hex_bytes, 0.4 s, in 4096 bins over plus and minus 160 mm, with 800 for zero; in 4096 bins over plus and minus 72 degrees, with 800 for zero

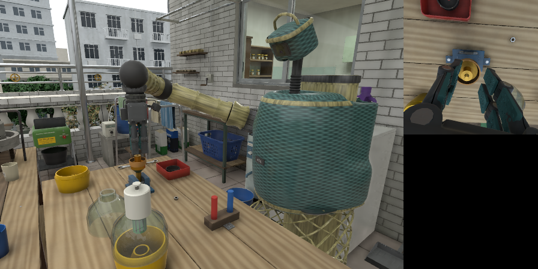R -208 231 738, 1 100 -1, 37 -1 -93, 40. Camera 390, 0 25 97, 100 0 0

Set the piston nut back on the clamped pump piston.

A88AE27E880680283BA3F
